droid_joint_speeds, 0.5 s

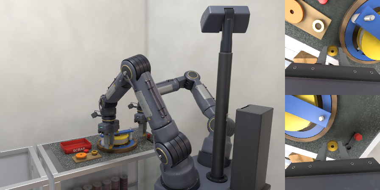R joints 4 49 54 96 -53 78 54, 432 -13 66, 0 0 -100, 23 -97 0, 28. L joints -13 23 -10 103 -19 56 27, 444 214 56, 0 0 -100, 22 -98 0, 28. Torso joints 573. Base. Camera -463 923 516, 68 -71 -18, -72 -70 1

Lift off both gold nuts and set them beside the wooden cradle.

[-0.03, 0.02, -0.22, 0.18, -0.05, -0.28, 0.84, 0.56, 0.15, 0.05, 0.09, 0.19, -0.13, -0.25, -0.67, 0.56, 0.000, 0.000, 0.000, 0.000]
